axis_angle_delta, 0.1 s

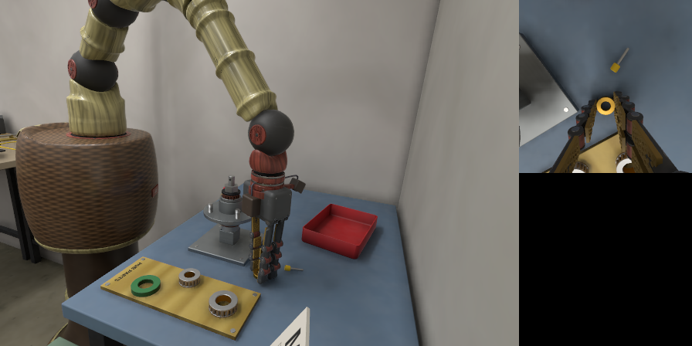R 554 -416 25, 0 1 -100, 61 -79 -1, 28. Base. Camera 522 -939 378, 3 96 -28, 100 -2 6

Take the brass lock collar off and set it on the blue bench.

position: 0.0 0.1 -0.2; gripper: 0.0
base: 0.0 0.0 0.0
